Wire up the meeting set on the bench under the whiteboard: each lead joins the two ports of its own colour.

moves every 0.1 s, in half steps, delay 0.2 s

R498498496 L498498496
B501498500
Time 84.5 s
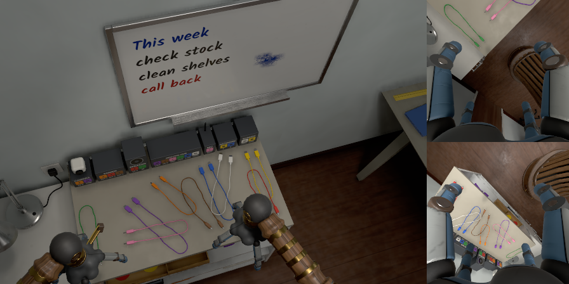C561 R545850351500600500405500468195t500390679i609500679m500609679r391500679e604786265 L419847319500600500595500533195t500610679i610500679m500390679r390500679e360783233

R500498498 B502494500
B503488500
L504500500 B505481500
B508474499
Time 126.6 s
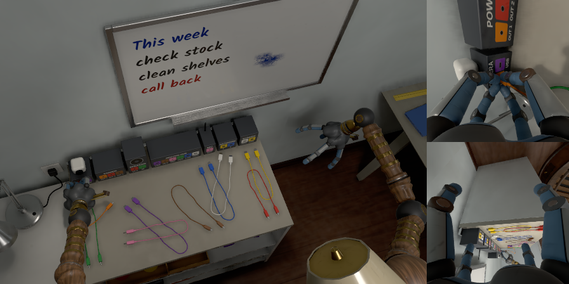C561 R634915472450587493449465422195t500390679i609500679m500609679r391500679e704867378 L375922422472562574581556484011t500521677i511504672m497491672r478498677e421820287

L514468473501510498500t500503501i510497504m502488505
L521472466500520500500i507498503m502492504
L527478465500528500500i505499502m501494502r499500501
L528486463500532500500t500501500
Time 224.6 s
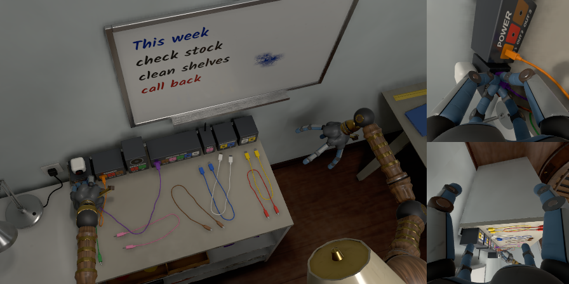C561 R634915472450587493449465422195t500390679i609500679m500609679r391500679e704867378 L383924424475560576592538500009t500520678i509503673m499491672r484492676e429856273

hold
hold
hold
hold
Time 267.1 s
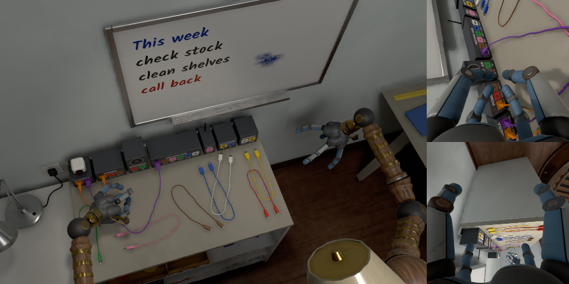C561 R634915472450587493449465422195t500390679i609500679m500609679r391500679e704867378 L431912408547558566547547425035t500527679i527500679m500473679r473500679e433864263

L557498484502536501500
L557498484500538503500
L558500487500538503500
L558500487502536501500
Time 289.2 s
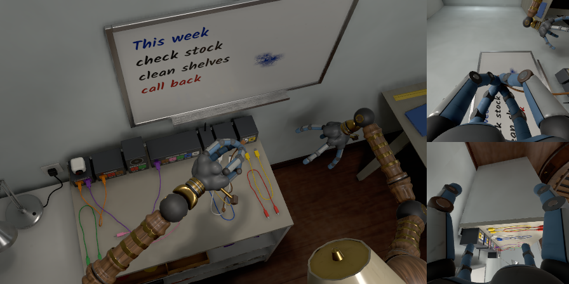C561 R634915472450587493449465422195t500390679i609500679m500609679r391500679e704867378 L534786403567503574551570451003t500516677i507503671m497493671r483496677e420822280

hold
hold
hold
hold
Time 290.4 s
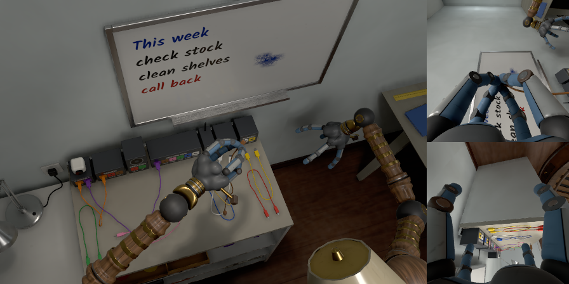C561 R634915472450587493449465422195t500390679i609500679m500609679r391500679e704867378 L534786403567503574551570451003t500516677i507503671m497493671r483496677e420822280

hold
L482498515
L463498532
L450500543
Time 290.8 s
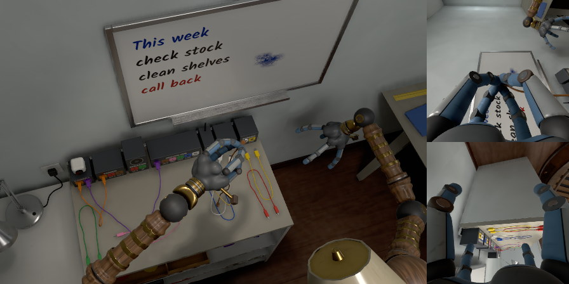C561 R634915472450587493449465422195t500390679i609500679m500609679r391500679e704867378 L533786404567503574551570451003t500516677i507503671m497493671r483496677e420821280

L444498549
L435498557t501486492i492497495m503508495r519513489e512540535
L431498564t501487493i493497496m503507496r517513490
L428498564t501487492r518513489
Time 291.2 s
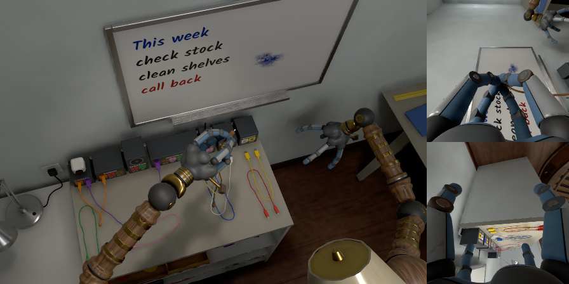C561 R634915472450587493449465422195t500390679i609500679m500609679r391500679e704867378 L520787417567503574551570450004t500516677i507503672m497493671r483496677e422827284

L431498564t501490494i500497500m503500500r510510494e517530546
L437498559t501489493i498497498m503501499r512510493e515516542
L445498547e514514536
L453504533t501490494i498497499m502502499r511510494e512516528
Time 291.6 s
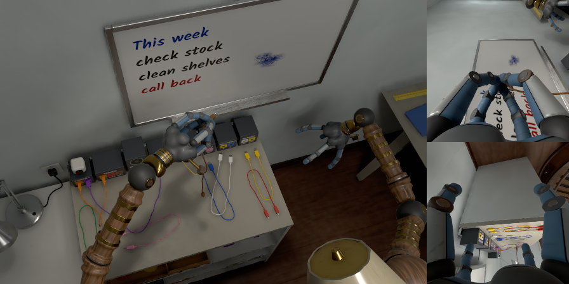C561 R634915472450587493449465422195t500390679i609500679m500609679r391500679e704867378 L504786431568503573551570450006t500517677i509503673m498491673r482496678e425835294

L459510517
L472522491
L486530464
L496536443
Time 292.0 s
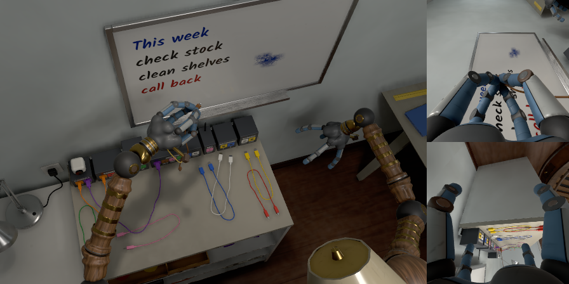C561 R634915472450587493449465422195t500390679i609500679m500609679r391500679e704867378 L496789436568503574551570450006t500517677i509502673m498491673r482496678e427840296

L501542432e500540441
L504550425i496498497m502504497r513510492
L504554417499500502500t501488493i493498496m502507496r517511490
L504556415t501486492i490498494m502510494r520511488e517558424
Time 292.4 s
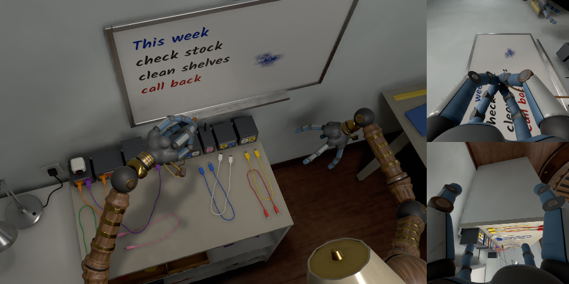C561 R634915472450587493449465422195t500390679i609500679m500609679r391500679e704867378 L495799422567503574552570451006t500517677i509502673m498491673r482496678e427850281

L504558415t501484490i488498492m502512492r522511486e523560421
L500564420499500502500t501482488i486498490m502514490r525511483e529562420
L494572428498496503500t501480487i484497488m502516488r528511481e534558419
L483578437495492504500t501482488i484497489e536550420
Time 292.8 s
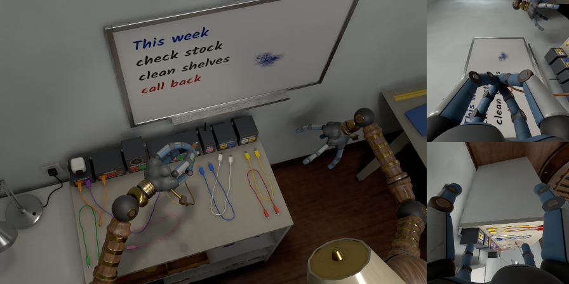C561 R634915472450587493449465422195t500390679i609500679m500609679r391500679e704867378 L495811405566503575552571452004t500516677i507503672m498492672r483496677e433864262

L475582446492488504500e536540420
L465584459490484508500m503515490e533528425
L459584469487482508500e530516433
L452586478487478508500e524508438
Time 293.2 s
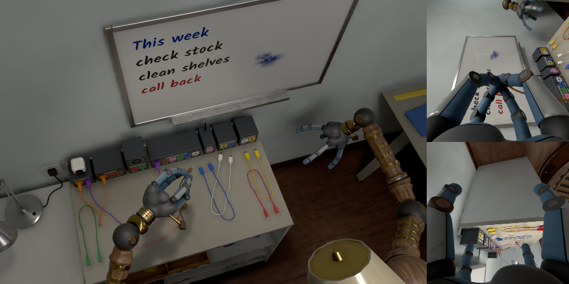C561 R634915472450586493449465422195t500390679i609500679m500609679r391500679e704867378 L489831392557509581554570454003t500516676i507503671m497493671r483496677e442874243

L449584486487476508500
L446580494484474509500
L443578502483472507500
L442578506484472506500
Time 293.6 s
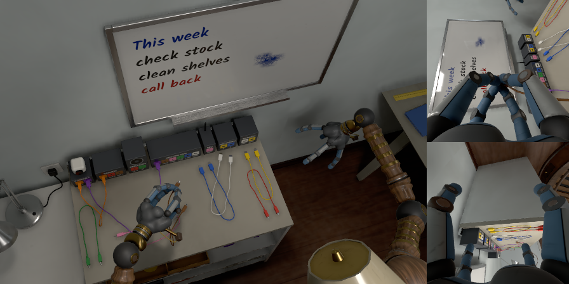C561 R634915472450587493449465422195t500390679i609500679m500609679r391500679e704867379 L479849389544518588558569457003t500516676i507503671m497493671r483496677e448877230

L440578509484472506500
L439576514482472505500t500482489r527512482
L439574518482470505500e511522522
L440572524483470503500
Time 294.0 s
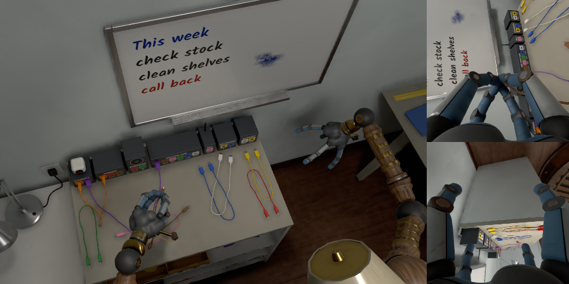C561 R634915472450587493449465422195t500390679i609500679m500609679r391500679e704867379 L465867391523530593564567462003t500516676i507503671m497493671r483496677e452881228

L440570526483472503500
L439570531482472502500
L440570534483472500500
L442570535486472500500
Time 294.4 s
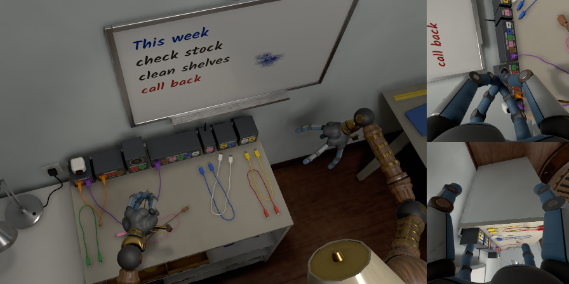C561 R634915472450587493449465422195t500390679i609500679m500609679r391500679e704867379 L450884397503542591570564468003t500516677i507503671m497493671r483496677e455888236

L442568538486472500500e514528564
L443568540486472500500r527513481e507520571
L445568544487474498500
L450566548490478498500
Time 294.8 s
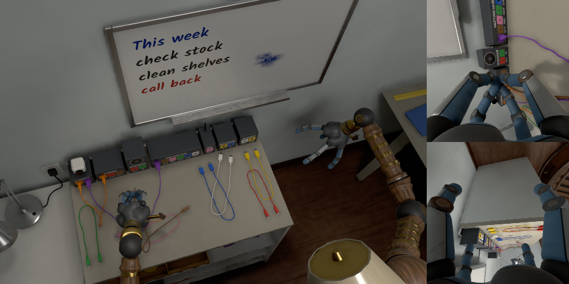C561 R634915472450587493449465422195t500390679i609500679m500609679r391500679e704867379 L436900405485552584576560476003t500516677i507503671m497493671r483496677e458893248

L454560548490482498500
L462554544491484499500e495498563
L471546538496488499500e495496553
L481532531497494500500
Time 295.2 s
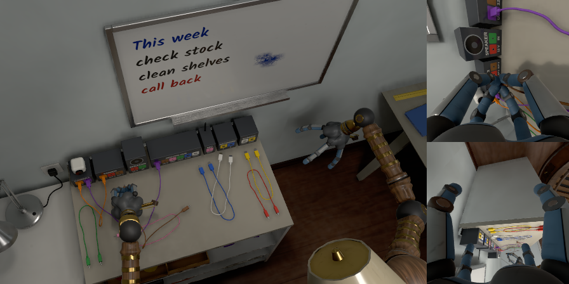C561 R634915472450587493449465422195t500390679i609500679m500609679r391500679e704867378 L423917417474561575581556483003t500516677i507503671m497493671r483496677e458895262

L488522524
L494512515500498500500
L497506508t500484490i488497492m503512492r524514484
L500502503t500488493i493497496m503507496r519513489
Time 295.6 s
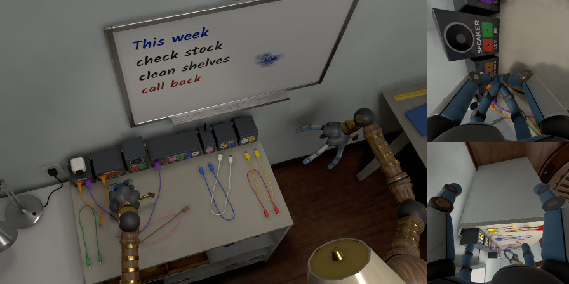C561 R634915472450587493449465422195t500390679i609500679m500609679r391500679e704867378 L420923422471562573581556485003t500516677i507503671m497493671r483496677e457894269

L500500500
Lt500489494i496497498m503504498r516512491
Lt500491495i500497500m503500500r512510494
hold
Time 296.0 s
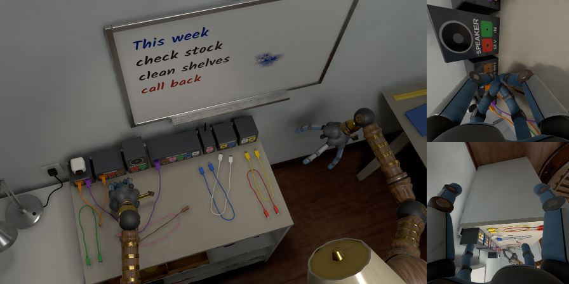C561 R634915472450587493449465422195t500390679i609500679m500609679r391500679e704867378 L420924423471562573581556485005t500517677i507503672m497493672r482497678e457894269

Lr512510493
hold
hold
hold
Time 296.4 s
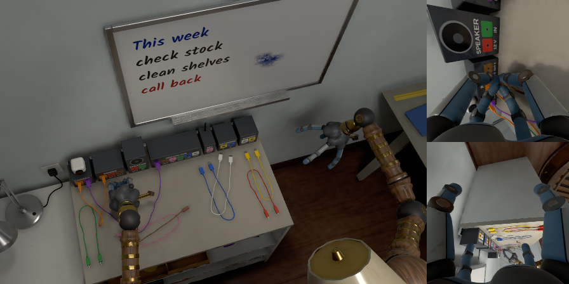C561 R634915472450587493449465422195t500390679i609500679m500609679r391500679e704867378 L420924423471562573581556485007t500517677i509502673m498490673r482497678e457894269

L500496500
hold
L500498497
hold
hold
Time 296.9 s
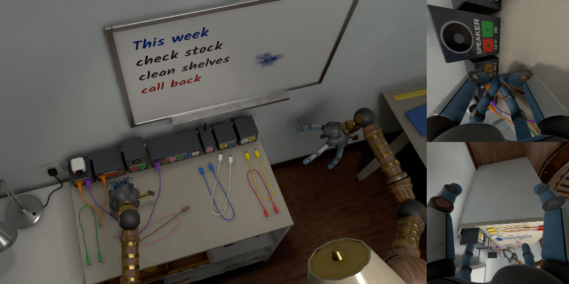C561 R634915472450587493449465422195t500390679i609500679m500609679r391500679e704867378 L420924423471562573582556485007t500517677i509502673m498490673r482497678e457894269

L497500515498498499500
L495500531
L496500534498500499500
L493500527496500499500
L495498518
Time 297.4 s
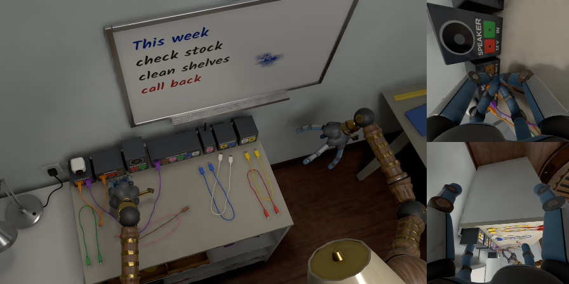C561 R634915472450587493449465422195t500390679i609500679m500609679r391500679e704867378 L419924429471563572582555485007t500517677i509502673m498490673r482497678e455892275

L498498510
L497498508e494492513
L497498505e493492510
L498498503e496496509
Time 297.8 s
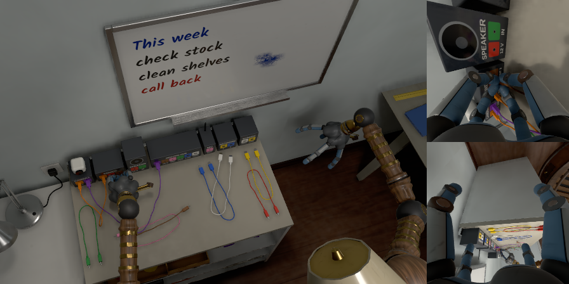C561 R634915472450587493449465422195t500390679i609500679m500609679r391500679e704867378 L418924432471564571582555484007t500517677i509502673m498490673r482497678e454890279

L500498503e499496509
L500498503e499496509
L499498502e499496509
Le500498507
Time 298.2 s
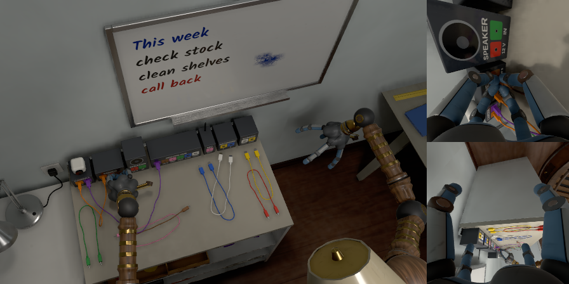C561 R634915472450587493449465422195t500390679i609500679m500609679r391500679e704867378 L417924433471564571582555484007t500517677i509502673m498490673r482497678e453889280

hold
Lr513510493
Li496498498m502504498r514510492
Lt500488493i493498495m502507495r518510489
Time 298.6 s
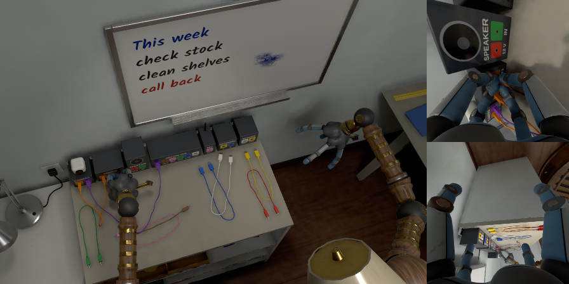C561 R634915472450587493449465422195t500390679i609500679m500609679r391500679e704867378 L417924434471564571582555484007t500517677i509502673m498490673r482497678e453889280

Lt500487492i490498493m502510493r521511487
Lt500485491i488498492m502512492r523511485
Lt500488493i494497497m502506497r517511490
Lt500492495i499497500m502501500r512510493
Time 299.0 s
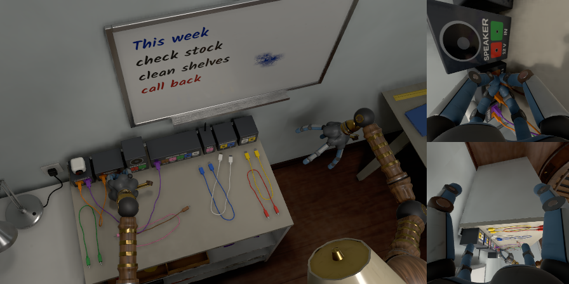C561 R634915472450587493449465422195t500390679i609500679m500609679r391500679e704867378 L417924434471564571582555484005t500517677i508503672m498492672r483497677e453889280

Lt500490494i497497498m502503498r515510491
L499500502t500490495i498497499m502502499r513510493
L499502502m502503498
L498502503t500488493i494498496m502506496r516511490
L498502503t500486492i490498494m502509494r520511488
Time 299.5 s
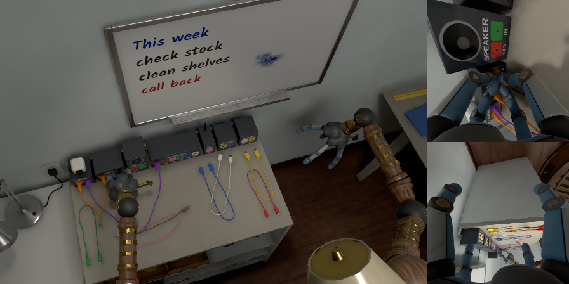C561 R634915472450587493449465422195t500390679i609500679m500609679r391500679e704867378 L417925434471564571582555484006t500517677i509502673m498491673r482497678e453889281

L498500503t500484490i487498492m502512492r524511485
L498500506t500482489i485497490m502515490r526511483
L498500506t500480487i483497488m502517488r529511480
L497500505i482497487m503518487r530511479
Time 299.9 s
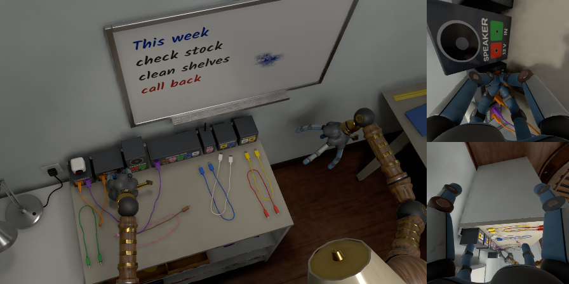C561 R634915472450587493449465422195t500390679i609500679m500609679r391500679e704867378 L417925435471564571582555484004t500516677i507503672m497492672r483496677e453889281

L498500503
hold
hold
hold
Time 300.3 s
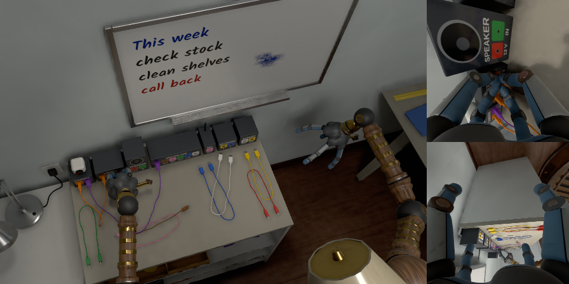C561 R634915472450587493449465422195t500390679i609500679m500609679r391500679e704867378 L417925435471564571582555484003t500516677i506503672m497493671r483496677e453889282

L498500499t500483489i485497489m503515489r528512481
L500500497t500488493i490497493m502510493r520504488
L500498497t500496498i497499498m501503498r507503497
Lt500501500i501500500m500499500r500501500
L500496497t500501500i501500500m500499500r499501500
L501494496t500501499i501500499m500499499r499501499
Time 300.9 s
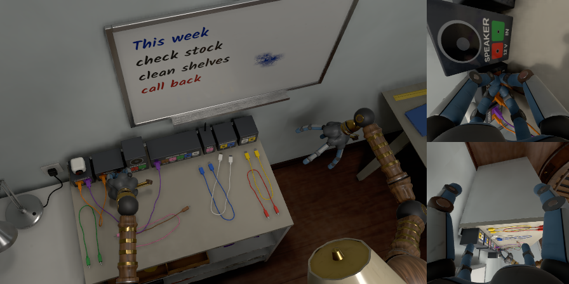C561 R634915472450587493449465422195t500390679i609500679m500609679r391500679e704867378 L417925435471564571582555484007t500518677i508504672m497491672r481496678e453889282

L500488493t500502499i502500499m500498499r498501499
L502482490t500505499i507499501m501493501r495501499e493494495
L505474486t500507501i512498505m502489505r493503501e492494494
L507468480i513497506m502488506r495503501e492494490
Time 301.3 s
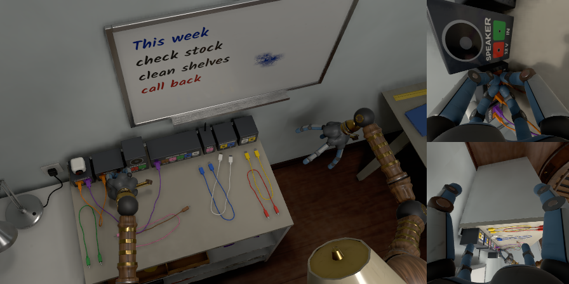C561 R634915472450587493449465422195t500390679i609500679m500609679r391500679e704867378 L417922434471564571582555484015t500522677i512503672m498487672r478496677e452889281

L517466475500508500500i511498505m502489505r496503501e490494479
L529466472500516500500t500501501i507498503m501492503e487492469
L540474464501526498500t500501501i505499502e483488459
L549480461501532498500e480484452
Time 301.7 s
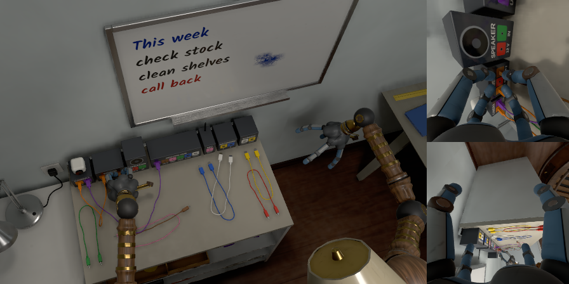C561 R634915472450587493449465422195t500390679i609500679m500609679r391500679e704867378 L421916429475564573581555480031t500527678i524501678m500476678r473500678e451888275

L554486462500536500500e479480453
L555490463500538500500e477474460
L554494465501538498500e476472464
L555496467501538498500e477472470
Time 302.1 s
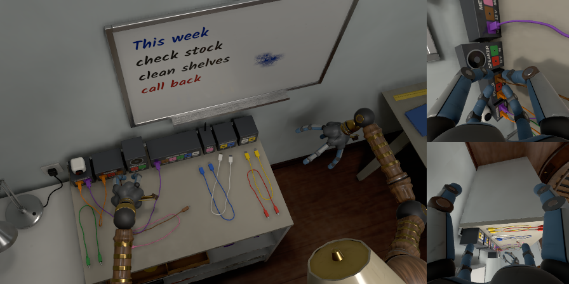C561 R634915472450587493449465422195t500390679i609500679m500609679r391500679e704867378 L433912421494563577573556460034t500527679i527500679m500474678r473500678e447884264

L555496467500538497500e478472475
L555498467500538497500e479474481
L555500467501538498500e484478489
L553500469501536498500e487482494
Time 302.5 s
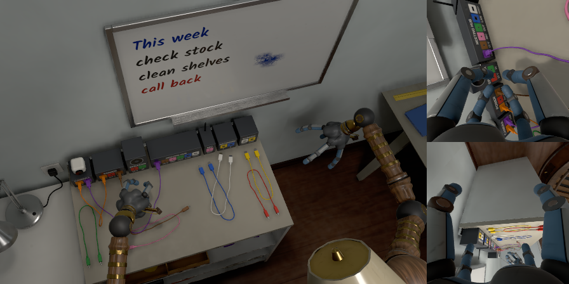C561 R634915472450587493449465422195t500390679i609500679m500609679r391500679e704867378 L446912414516563576559555442034t500527679i527500679m500473678r473500678e443879257

L555502470498538499500
L557506471500538500500
L557508471501538498500
L557510471500538497500
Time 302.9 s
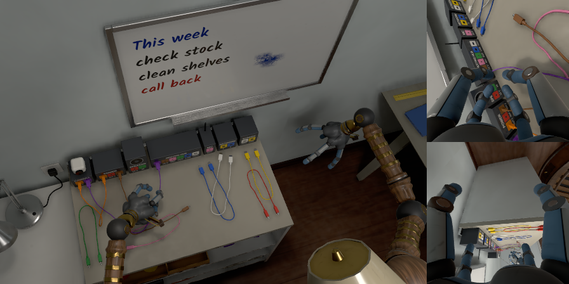C561 R634915472450587493449465422195t500390679i609500679m500609679r391500679e704867378 L459912407536563569541556428034t500527679i527500679m500473678r473500678e441876254

L557512474500536497500
L559514475501536498500
L557520478500536500500e496498527
L553526481500532500500e495498531
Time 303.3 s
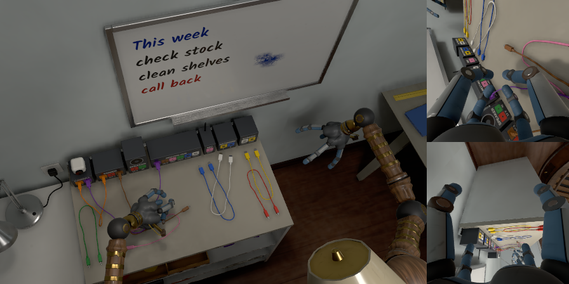C561 R634915472450587493449465422195t500390679i609500679m500609679r391500679e704867378 L472915401554562557520556420034t500527679i527500679m500473678r473500678e442877257

L541528487498522499500
L526528494498514499500
L516518499
L508508499500502500500
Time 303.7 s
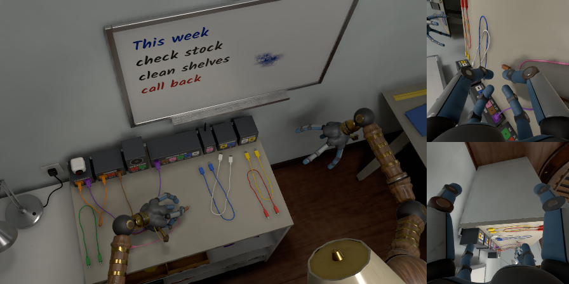C561 R634915472450587493449465422195t500390679i609500679m500609679r391500679e704867379 L482922398564562545505556417034t500527679i527500679m500473678r473500678e442878261

hold
hold
hold
L516512509
L532526517500498500500
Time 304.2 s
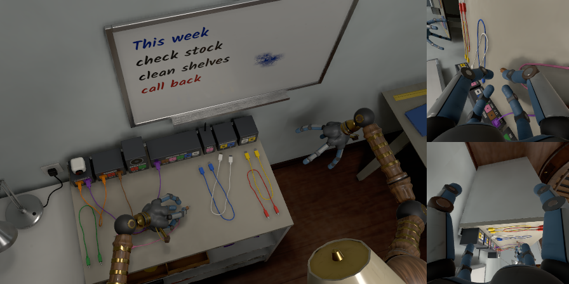C561 R634915472450587493449465422195t500390679i609500679m500609679r391500679e704867378 L482923398564562545505556417034t500527679i527500679m500473678r473500678e442879262

L532530517
L522526513502498501500
L513522506e508508510
L504516501e504504505
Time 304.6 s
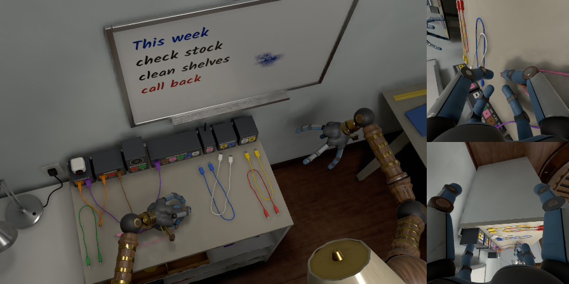C561 R634915472450587493449465422195t500390679i609500679m500609679r391500679e704867378 L488929402564562546506556417034t500527679i527500679m500473678r473500678e445883265

L501508498e502502504
L501504498t500498500i497500500m500502500r502500500
L501504498t500496501i495500500m500504501r507501501
L500506497i495500500r508501501
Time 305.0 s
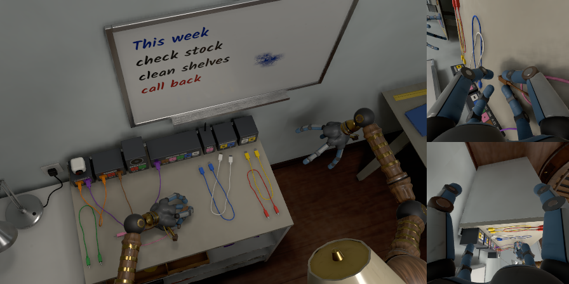C561 R634915472450587493449465422195t500390679i609500679m500609679r391500679e704867378 L489931402564562546506556417032t500526678i527500679m500474678r474499678e446883265

Lt500496501i495500500m500505501r504501501
L500504497i495500500m500506500r501501500
Lt500499499i496500498m500504497r505501497
Lt500496497i492500495m500508494r510502494
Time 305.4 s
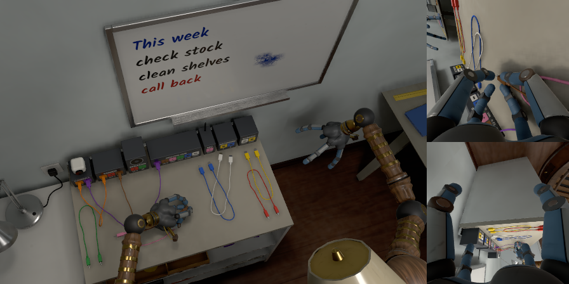C561 R634915472450587493449465422195t500390679i609500679m500609679r391500679e704867378 L489932402564562546506556417023t500520679i521500679m500478680r479498680e446883265

L500502500t500493495i488500492m500512492r515503491
Lr514503493
L500494497t500496498i498500499m500502499r507505497
L500486497t500499500i505499503m501495503r502506500
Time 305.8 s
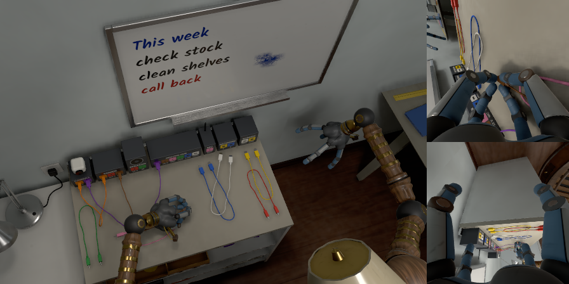C561 R634915472450587493449465422195t500390679i609500679m500609679r391500679e704867378 L489933402564562546506556417010t500518677i512500673m500488673r483496677e446883265

L500478497m501495503r503507499
L501474498
L501472498
L501474498
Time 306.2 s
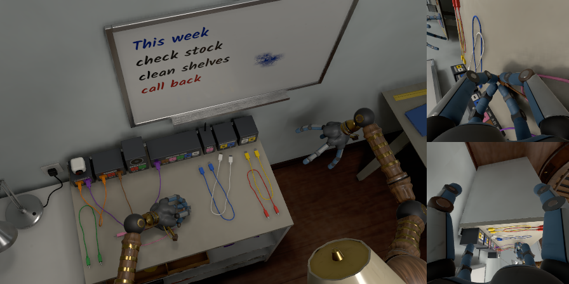C561 R634915472450587493449465422195t500390679i609500679m500609679r391500679e704867378 L489929402564562546506556417016t500520678i515500676m500485676r482498678e445882265

L500482500
L500490500
hold
hold
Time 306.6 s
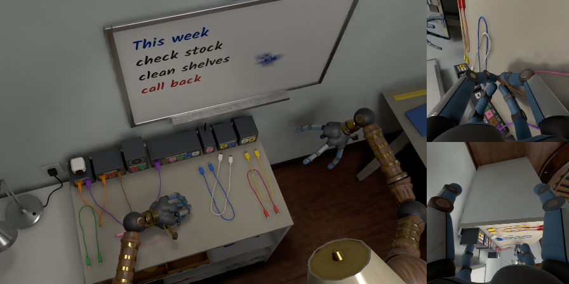C561 R634915472450587493449465422195t500390679i609500679m500609679r391500679e704867378 L489925402563562546506556417016t500520678i515500676m500484676r482498678e444881265

hold
L495486507500486500500t500493496i496500498m500504498r507505496e496496495
L490474518501472498500t500491495i492500496m500507496r511506494e498496486
L487476522501466498500t500491495m500507496e503504485
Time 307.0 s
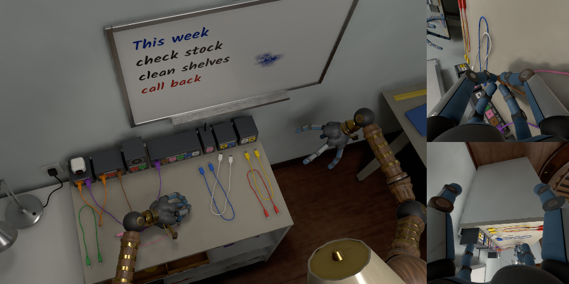C561 R634915472450587493449465422195t500390679i609500679m500609679r391500679e704867378 L488923404560562551512556418014t500519678i514500675m500486675r482498678e444881264

L487486525500464500500t500490495i493500496m500507496r513506493
L486490527500462500500r512507493
L486492527501462498500t500489494i493499496m501508496r515508492
L488494528503464500500t500487492i491498494m501510494r519508489
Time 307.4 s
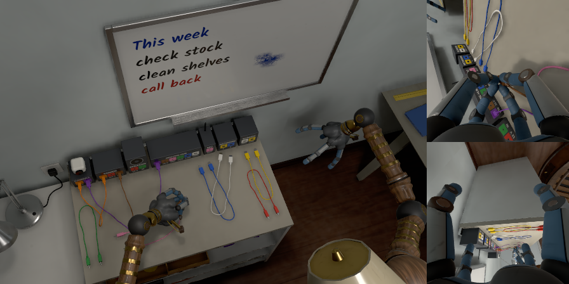C561 R634915472450587493449465422195t500390679i609500679m500609679r391500679e704867378 L485920410546562564532555423008t500518677i510502673m499490673r483497677e445882261

L488496528502464501500t500485491i488498492m501512492r521509487
L486498527500462500500t500483490i486497491m502514491r524509485
L485498529500462500500t500482489i484497489m502516489r527509483
L487500530502462501500r527510482
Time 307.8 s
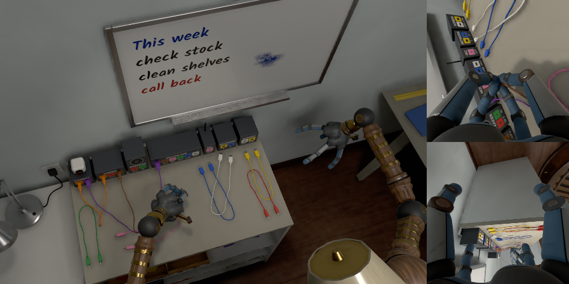C561 R634915472450587493449465422195t500390679i609500679m500609679r391500679e704867378 L480919418525561575555555437004t500517676i507503671m498493671r484496677e452890261

L487502530502462501500
L488502531502462501500
L487502532500462500500
L487504532500462500500e559536548
